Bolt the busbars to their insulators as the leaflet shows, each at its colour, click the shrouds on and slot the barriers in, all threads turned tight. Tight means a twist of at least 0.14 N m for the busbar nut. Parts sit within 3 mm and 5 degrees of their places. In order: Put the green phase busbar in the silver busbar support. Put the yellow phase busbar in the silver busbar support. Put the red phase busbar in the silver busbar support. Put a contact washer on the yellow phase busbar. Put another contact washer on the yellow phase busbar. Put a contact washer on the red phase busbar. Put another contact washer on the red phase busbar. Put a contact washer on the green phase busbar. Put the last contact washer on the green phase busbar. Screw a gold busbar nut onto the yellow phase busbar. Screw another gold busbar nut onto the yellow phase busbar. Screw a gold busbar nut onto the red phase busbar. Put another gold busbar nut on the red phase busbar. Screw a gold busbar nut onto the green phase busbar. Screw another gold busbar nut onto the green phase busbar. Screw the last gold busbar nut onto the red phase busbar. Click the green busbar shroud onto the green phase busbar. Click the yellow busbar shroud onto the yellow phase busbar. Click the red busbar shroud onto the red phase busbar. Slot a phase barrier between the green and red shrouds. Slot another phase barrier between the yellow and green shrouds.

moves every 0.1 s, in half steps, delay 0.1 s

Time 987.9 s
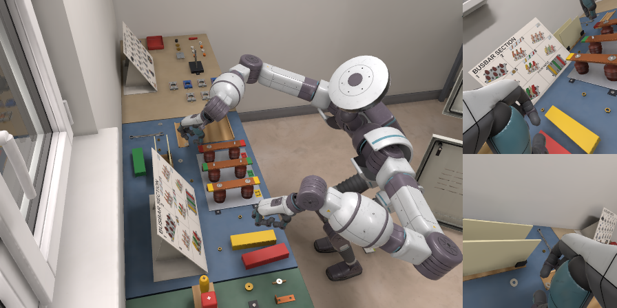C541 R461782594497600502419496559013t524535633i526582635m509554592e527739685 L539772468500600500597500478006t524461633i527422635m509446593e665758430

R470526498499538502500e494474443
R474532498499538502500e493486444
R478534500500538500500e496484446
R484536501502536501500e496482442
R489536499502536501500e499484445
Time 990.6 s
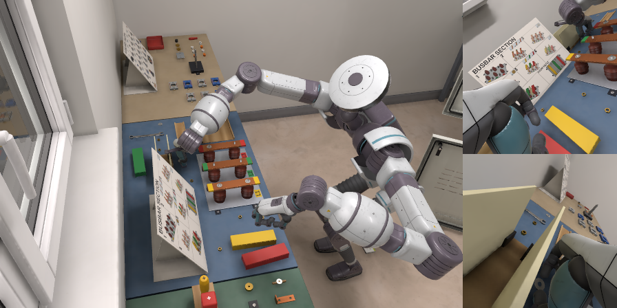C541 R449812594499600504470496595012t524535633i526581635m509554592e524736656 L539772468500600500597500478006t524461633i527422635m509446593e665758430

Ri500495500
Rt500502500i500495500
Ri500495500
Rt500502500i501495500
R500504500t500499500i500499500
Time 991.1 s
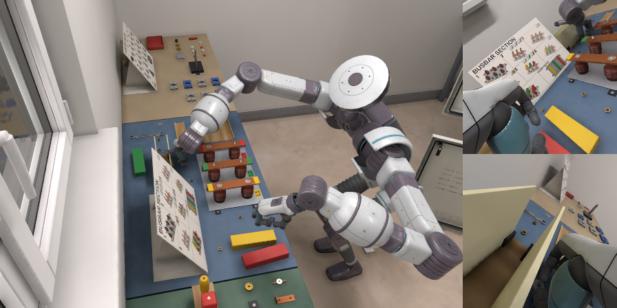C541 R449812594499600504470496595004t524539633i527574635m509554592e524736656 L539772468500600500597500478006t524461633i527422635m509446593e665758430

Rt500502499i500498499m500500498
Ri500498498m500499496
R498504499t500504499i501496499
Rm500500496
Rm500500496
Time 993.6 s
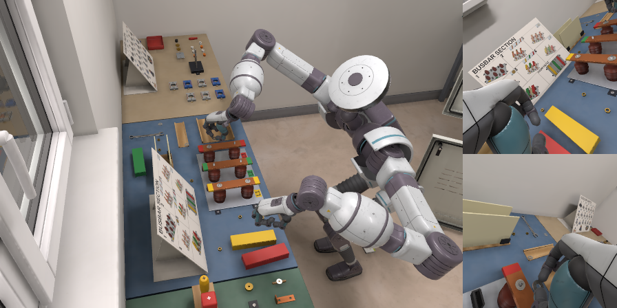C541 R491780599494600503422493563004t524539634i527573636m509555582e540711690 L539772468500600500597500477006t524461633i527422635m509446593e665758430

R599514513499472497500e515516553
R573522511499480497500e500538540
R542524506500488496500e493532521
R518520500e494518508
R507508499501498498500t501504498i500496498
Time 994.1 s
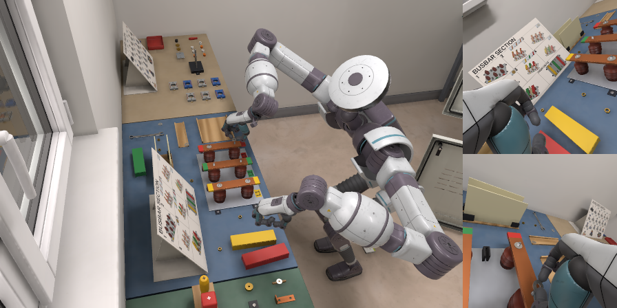C541 R511784602495600502412494547004t524539634i527573636m509555581e543715702 L539772468500600500597500478006t524461633i527422635m509446593e665758430

R504502500t501503499i500497499m500500501
Rm500500502
Rm500500503
hold
R498502499
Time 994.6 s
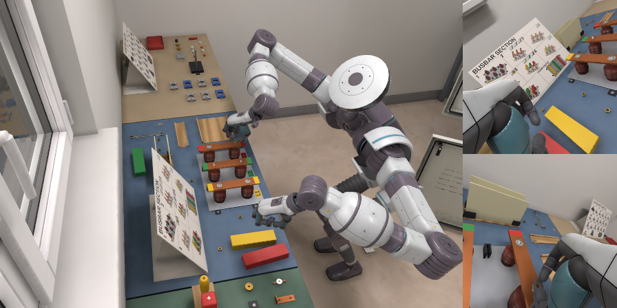C541 R511784602495600503412494547004t525539634i527573636m509555584e542716702 L539772468500600500597500478006t524461633i527422635m509446593e665758430

R500506500
R502508501
R499508502
R498508504
R498508504
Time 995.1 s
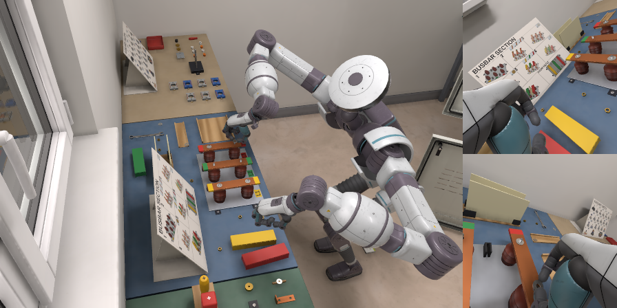C541 R511786602495600503412494547004t525539634i527573636m509555584e542717702 L539772468500600500597500478006t524461633i527422635m509446593e665758430

R498508504
R499506502
R500508500
R501510498
R501510498
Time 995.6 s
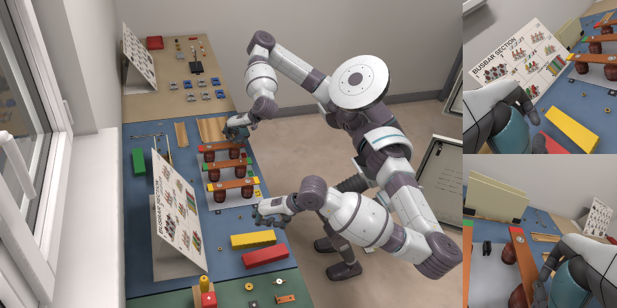C541 R511788603495600503412494547004t525539634i527573636m509555584e542718702 L539772468500600500597500478006t524461633i527422635m509446593e665758430

R500510500
R500510500
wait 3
Rt500501500i500499500
Rt500499500i500501500
hold
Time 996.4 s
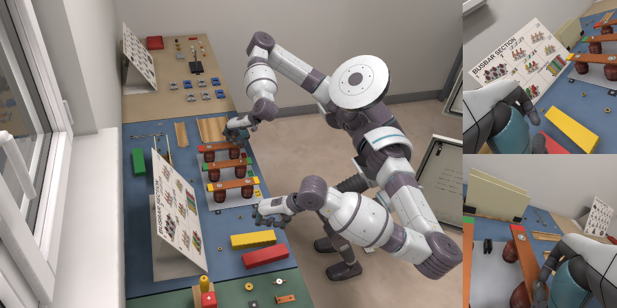C541 R511790602495600502412494547004t525539634i527573636m509555584e541719702 L539772468500600500597500478006t524461633i527422635m509446593e665758430

Rt500498500i500502500
hold
Rt500495500i499504500
Rt500491502i499510500m500500503
Rt500492501i499510499m500499505
Rt499494500m500500506
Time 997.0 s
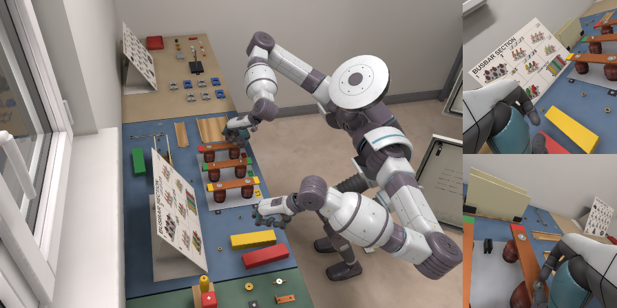C541 R511790602495600503412494547011t525534633i526578636m509555585e541719702 L539772468500600500597500478006t524461633i527422635m509446593e665758430

Ri500500499m500500505
R500496500i500498500
R500486500t500499500
R500474500t500502500
R496468503t500504500i500499500e511482505
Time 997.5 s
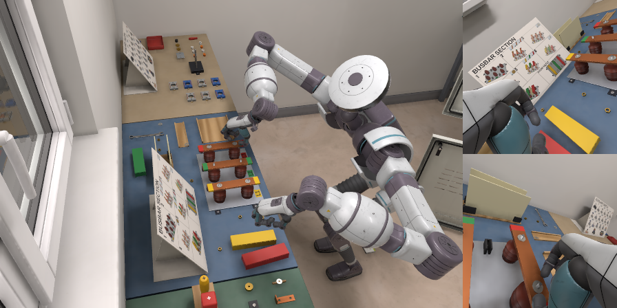C541 R511789602495600503412495547019t524529633i526583635m509554592e541719702 L539772468500600500597500478006t524461633i527422635m509446593e665758430

R482468513500496500500t500505500e517488520
R462472525500492500500m500500501e519500537
R435482543500486500500e515536557
R416490558500482500500e514562573
R407502567500482500500e519562573
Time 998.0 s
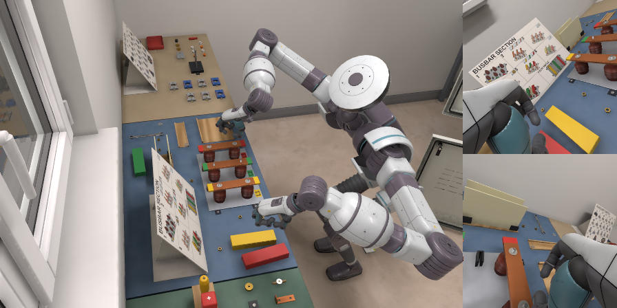C541 R503781607495600503409494541013t524534633i526582635m509554593e545719710 L539772468500600500597500478006t524461633i527422635m509446593e665758430

R405502566499482502500e517566563
R408500565499482502500
R408502565499482502500
R408502565499482502500
R406502564499480502500
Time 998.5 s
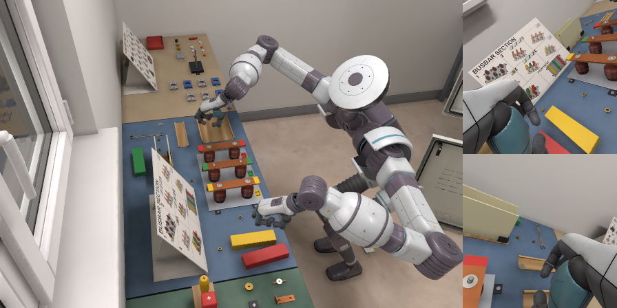C541 R478781625496600502403496525013t524534633i526582635m509554593e550734726 L539772468500600500597500478006t524461633i527422635m509446593e665758430

R406500564499480502500e516522526
R405502566499482502500e514514521
R406506564498482504500e510516516
R406510564498482504500e503522511
R409520563499482502500e496522503
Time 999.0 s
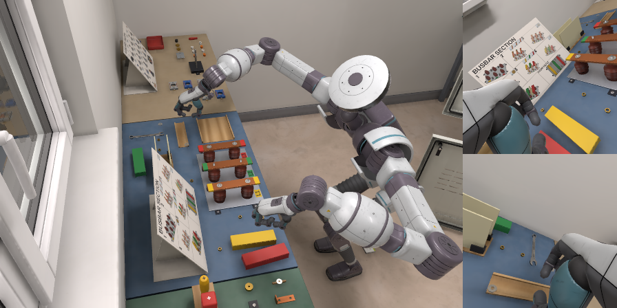C541 R452781642496600500400496507013t524534633i526582635m509554593e553740731 L539772468500600500597500478006t524461633i527422635m509446593e665758430

R410532562499482502500e494522499
R413540559501482503500
R415546560501482503500
R417550556499482502500
R421550554499482502500
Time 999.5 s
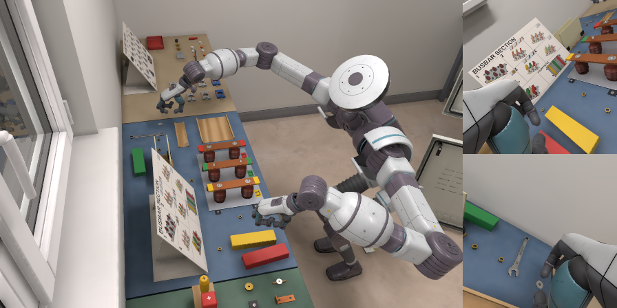C541 R428790659496600500401496490013t524534633i526582635m509554593e550746730 L539772468500600500597500478006t524461633i527422635m509446593e665758430

R439540540499486502500
R459526526499492502500
R479512514e493504492
R491504504e501498498
R497500501501500503500e498496499
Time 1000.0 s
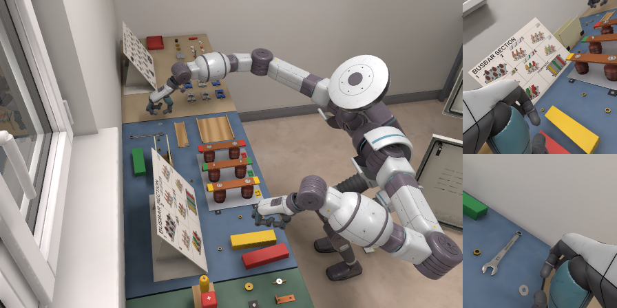C541 R414799668496600498402496479013t524534633i526582635m509554593e545752725 L539772468500600500597500478006t524461633i527422635m509446593e665758430

hold
hold
hold
R498518495
R497534487
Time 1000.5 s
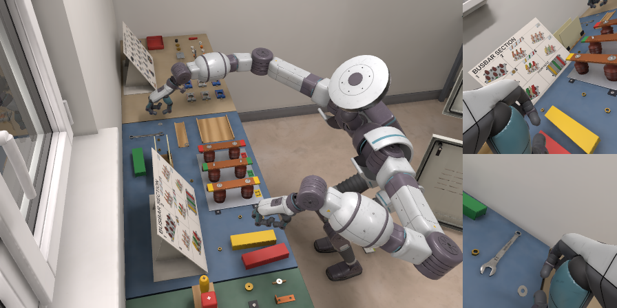C541 R414799669495600499402495479013t524534633i526582635m509554593e545751725 L539772468500600500597500478006t524461633i527422635m509446593e665758430

R495552484
R494558486
R497550492
R499530497
R501512498
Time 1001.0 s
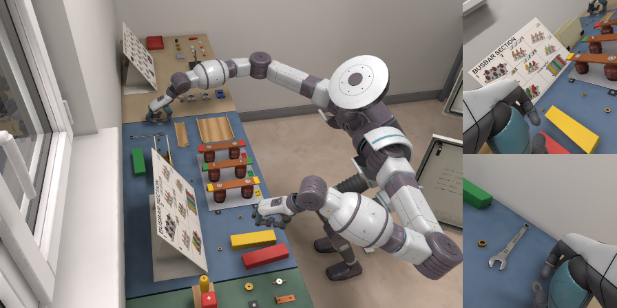C541 R413811665495600499402495479013t524534633i526582635m509554593e544757724 L539772468500600500597500478006t524461633i527422635m509446593e665758430

R500504500
R500504500
hold
hold
R500490500e502490501
R499476502t501499501e499480497
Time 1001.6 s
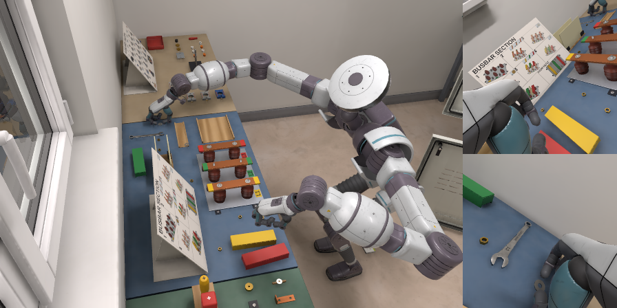C541 R413812665495600499402495479012t524535633i526582635m509554593e544757724 L539772468500600500597500478006t524461633i527422635m509446593e665758430

R500456504e504482502
R501446507e504482502
R502454510e502484501
R498458508
R502478505
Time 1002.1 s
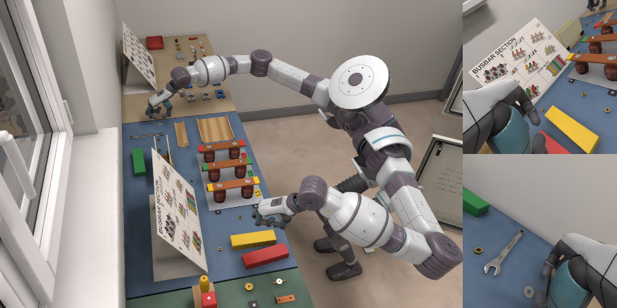C541 R413802667495600499402495479013t525534634i526582635m509554593e544752724 L539772468500600500597500478006t524461633i527422635m509446593e665758430

R501490503
R500498500
hold
hold
R500516496
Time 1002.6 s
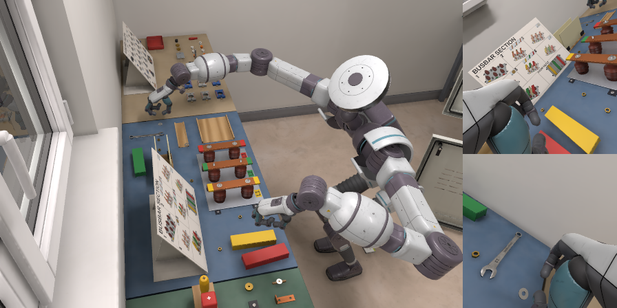C541 R413799667495600499402495479013t525534634i526582635m509554593e545751724 L539772468500600500597500478006t524461633i527422635m509446593e665758430

R499534493
R498554490
R497558492
R498548495
R499528497e500506500
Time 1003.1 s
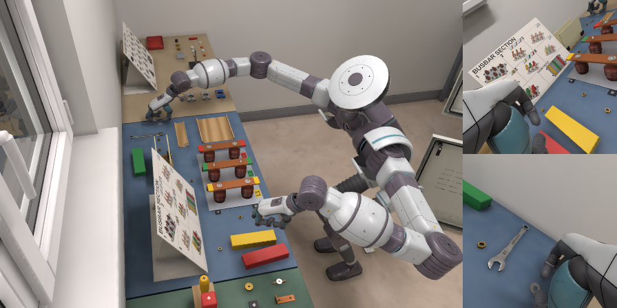C541 R413810665495600499402495479013t525534634i526582635m509554593e544756724 L539772468500600500597500478006t524461633i527422635m509446593e665758430

R501514498e502500501
R500504500e500498500
Rt499501500
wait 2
Rt500503500i500497500
Rt500504500i500495500
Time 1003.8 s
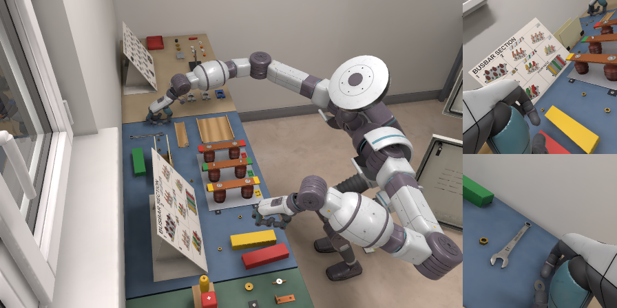C541 R413812665495600499402495479012t524535633i526582635m509554593e544756723 L539772468500600500597500478006t524461633i527422635m509446593e665758429

hold
R500504500i500495500
Ri500495500
Rt500501501
Rt500498500i500500501
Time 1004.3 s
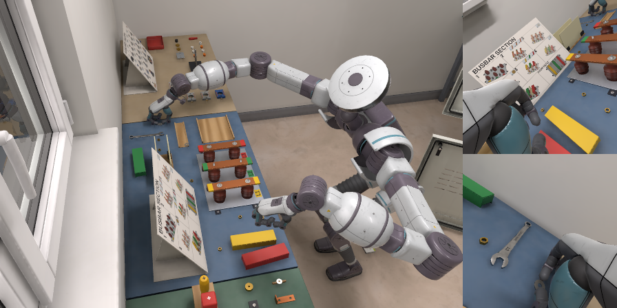C541 R413812665495600499402495479005t524539633i527575635m509554593e544756724 L539772468500600500597500478006t524461633i527422635m509446593e665758430

Rt500500499i500499499m500500498
R500506500t501502499i501497498m500499496
Rt501503500i501496499
Rm500500496
Rm500500496
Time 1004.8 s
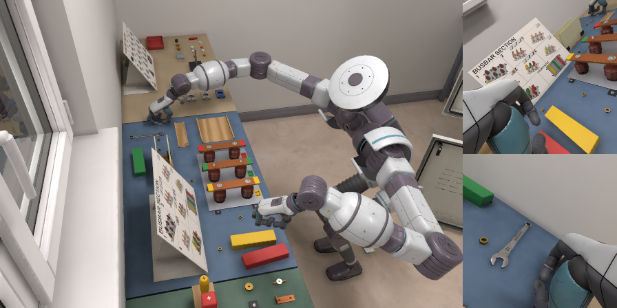C541 R413812665495600499402495479005t524539632i527574635m509554590e544756724 L539772468500600500597500478006t524461633i527422635m509446593e665758430

Rt500503499m500500496
Rt500504499m500500496
hold
Rm500501497
hold
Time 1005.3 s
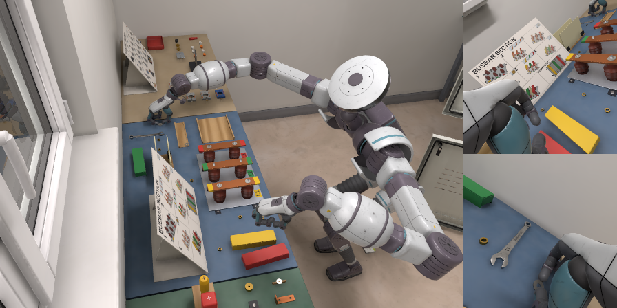C541 R413812665495600499402495479004t524539633i527573635m509554584e544756724 L539772468500600500597500478006t524461633i527422635m509446593e665758430

R500500500
hold
R497494501
R499482502
R508472488t500503499m500500499
R523470469t500502499i500497499m500500501
